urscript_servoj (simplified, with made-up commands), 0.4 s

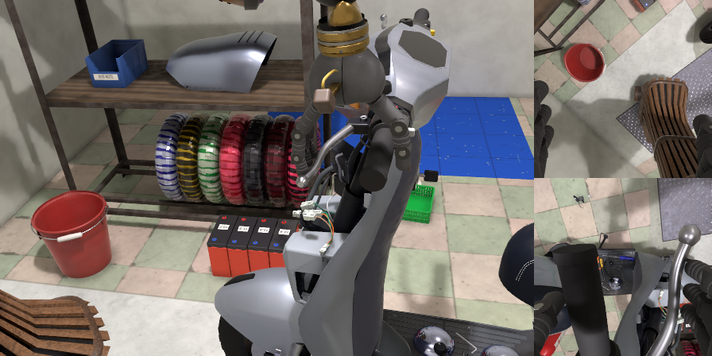R joints -53 127 43 -31 70 14, 537 -743 1020, 4 -7 -100, -63 78 -8, 110, tips 0 -64 145, 23 63 146, 0 63 147, -23 63 147. L joints -2 148 116 -36 66 -75, 435 372 1162, 0 0 -100, 0 -100 0, 126, tips 0 76 145, 23 -74 147, 0 -74 147, -23 -74 147. Torso joints 697. Camera 155 -1190 1363, 41 74 -53, 84 -53 -8
right: servoj([-0.9220, 2.2239, 0.7518, -0.5450, 1.2157, 0.2517])
right: rq_move(33)
right: set_thumb([0.000, -0.064, 0.145])
right: set_index([0.023, 0.063, 0.146])
right: set_middle([0.000, 0.063, 0.147])
right: set_ring([-0.023, 0.063, 0.147])
left: servoj([-0.0347, 2.5821, 2.0225, -0.6230, 1.1563, -1.3105])
left: rq_move(0)
left: set_thumb([0.000, 0.076, 0.145])
left: set_index([0.023, -0.074, 0.147])
left: set_middle([0.000, -0.074, 0.147])
left: set_ring([-0.023, -0.074, 0.147])
set_torso([0.697])

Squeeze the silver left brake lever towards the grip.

right: servoj([-0.9124, 2.2199, 0.7625, -0.5548, 1.2121, 0.2568])
right: rq_move(71)
right: set_thumb([0.000, -0.053, 0.145])
right: set_index([0.023, 0.052, 0.146])
right: set_middle([0.000, 0.053, 0.147])
right: set_ring([-0.023, 0.053, 0.147])
